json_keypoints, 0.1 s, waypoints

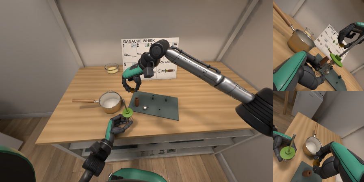R 451 88 183, 1 -3 -100, 11 99 -2, 15, tips 15 30 124, 24 60 126, 6 61 126, -10 43 56, -22 41 51. L 358 96 57, 61 -78 -12, -79 -62 -1, 21, tips 16 -26 124, 21 -61 125, 4 -63 126, -12 -55 121, -28 -59 109. Base. Head 9 41. Camera 119 12 521, 69 11 -72, 15 -99 -1
{"right": {"points": [449.6, 90.7, 303.2, 448.9, 70.1, 183.6, 452.7, 105.3, 182.8], "thumb": [14.7, 30.1, 124.5], "index": [24.4, 59.7, 125.5], "middle": [6.4, 61.2, 125.7], "ring": [-9.9, 42.6, 56.2], "little": [-21.9, 41.5, 50.9]}, "left": {"points": [283.8, 189.1, 70.8, 341.6, 83.0, 56.6, 373.5, 108.0, 57.1], "thumb": [15.7, -26.5, 124.0], "index": [21.2, -60.9, 125.1], "middle": [4.3, -63.1, 126.2], "ring": [-12.2, -55.1, 121.2], "little": [-28.0, -58.7, 109.0]}, "base": [0.0, 0.0, 0.000], "head": [0.151, 0.720]}

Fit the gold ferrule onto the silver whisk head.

{"right": {"points": [396.5, 108.6, 375.0, 397.3, 93.2, 255.5, 401.5, 114.2, 254.7], "thumb": [15.8, 44.7, 120.5], "index": [23.0, 52.9, 123.5], "middle": [6.1, 54.2, 122.7], "ring": [-10.0, 42.1, 56.4], "little": [-21.2, 40.7, 51.8]}, "left": {"points": [284.2, 188.8, 71.1, 347.8, 87.2, 57.0, 368.2, 103.3, 57.3], "thumb": [17.0, -52.3, 115.1], "index": [20.2, -45.6, 119.5], "middle": [4.6, -50.2, 119.3], "ring": [-12.3, -57.4, 122.6], "little": [-27.9, -59.5, 109.0]}, "base": [0.4, -0.6, 0.000], "head": [0.142, 0.721]}
